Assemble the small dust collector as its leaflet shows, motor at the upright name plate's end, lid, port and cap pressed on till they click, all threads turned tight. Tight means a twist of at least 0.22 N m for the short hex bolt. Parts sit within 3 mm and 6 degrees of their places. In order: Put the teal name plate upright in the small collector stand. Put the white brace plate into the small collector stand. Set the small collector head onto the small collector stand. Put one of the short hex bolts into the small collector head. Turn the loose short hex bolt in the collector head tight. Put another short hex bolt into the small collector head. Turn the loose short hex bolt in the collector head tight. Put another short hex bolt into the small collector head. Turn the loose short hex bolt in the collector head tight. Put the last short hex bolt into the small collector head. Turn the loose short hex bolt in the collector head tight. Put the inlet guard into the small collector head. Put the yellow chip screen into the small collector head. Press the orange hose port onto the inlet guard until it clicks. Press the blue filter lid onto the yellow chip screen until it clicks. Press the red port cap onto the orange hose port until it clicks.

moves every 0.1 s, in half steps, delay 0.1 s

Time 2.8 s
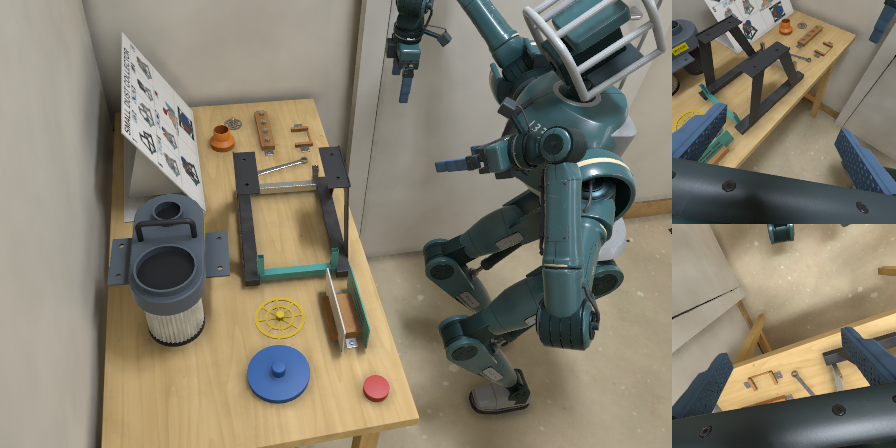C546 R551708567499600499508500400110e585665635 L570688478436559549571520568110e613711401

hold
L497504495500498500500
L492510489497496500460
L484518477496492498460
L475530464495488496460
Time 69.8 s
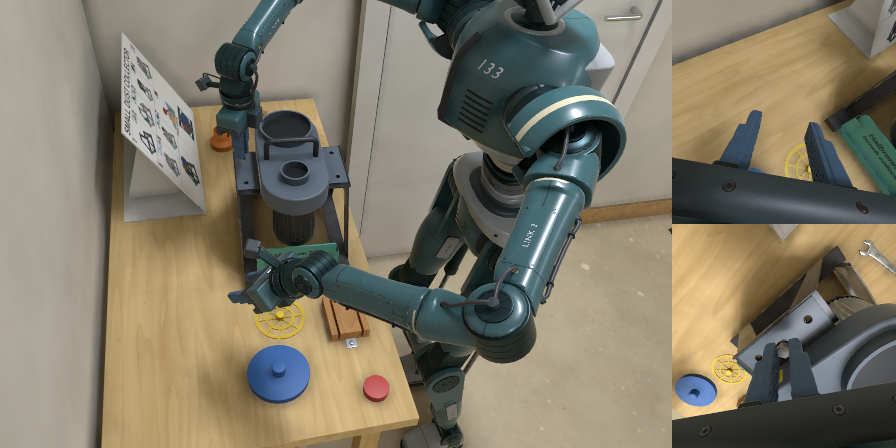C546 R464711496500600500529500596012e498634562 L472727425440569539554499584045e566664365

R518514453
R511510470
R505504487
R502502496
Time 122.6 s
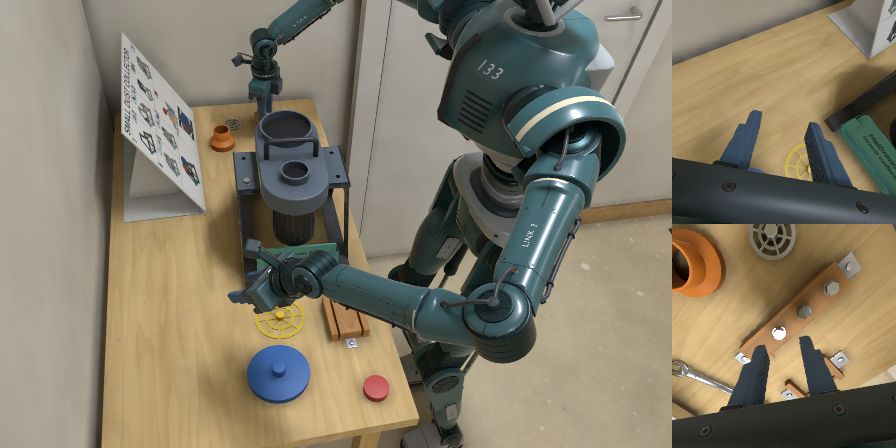C546 R466754594500600501528500596032e525654605 L472727425440569539554499584045e566664365

R499504498
R499512496
R499520496498502501500
R499526496e486508488
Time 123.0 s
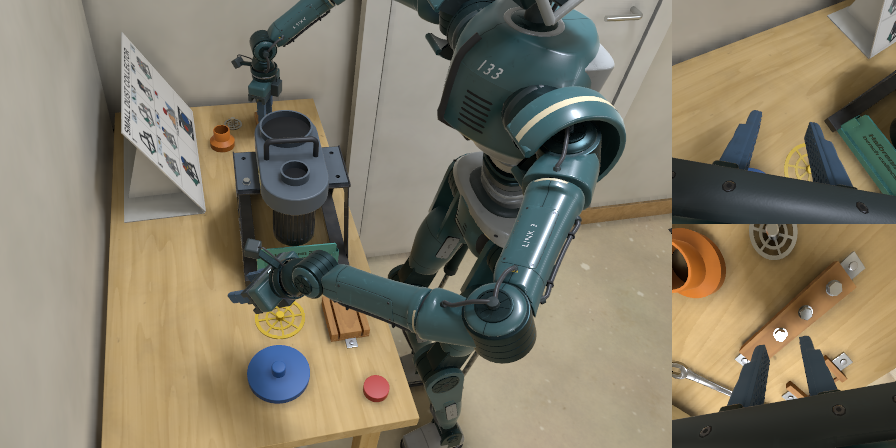C546 R466756593500600500529500596032e525655604 L472727425440569539554499584045e566664365

R498532494
R498532494
R500528497
R499520498
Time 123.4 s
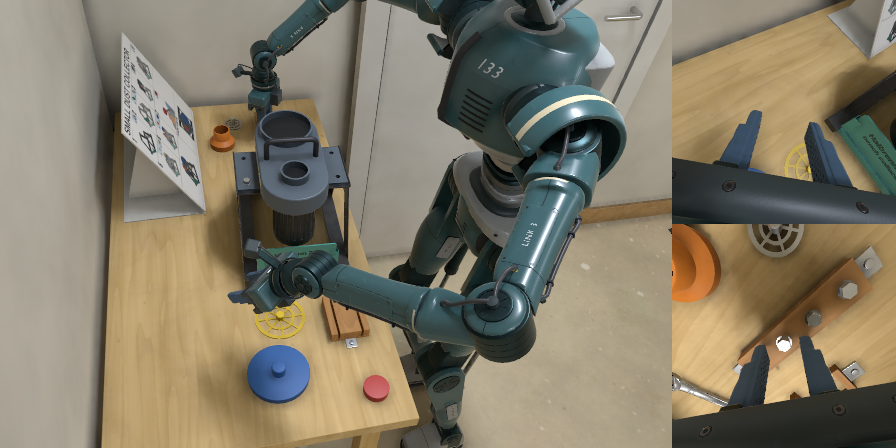C546 R465763592499600500529500596032e522657601 L472727425440569539554499584045e565663365

R500512500
R500508500
hold
hold
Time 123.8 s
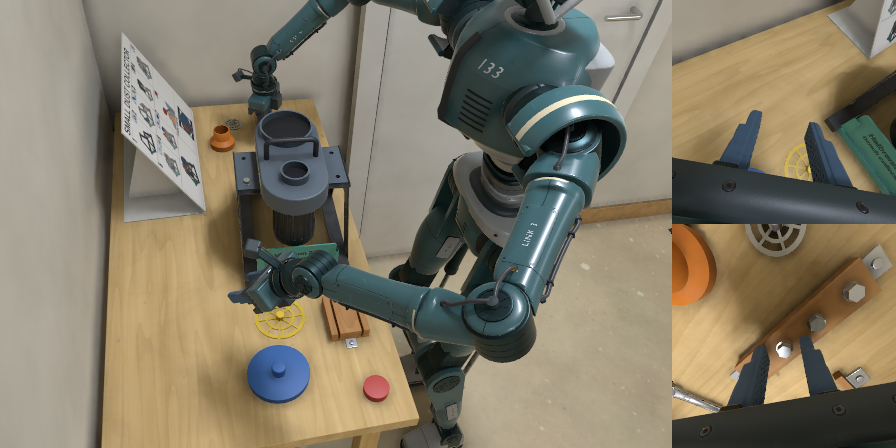C546 R465766592499600500529500596032e521659600 L472727425440569539554499584045e565663365

R500498500500500500468
hold
hold
hold
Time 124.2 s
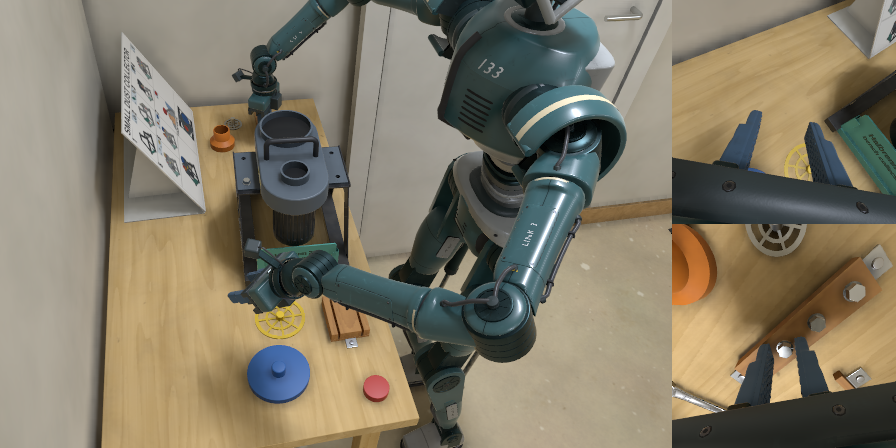C546 R465765592499600500529500596023e521659600 L472727425440569539554499584045e565663365

hold
hold
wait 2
R500494500
R500486500
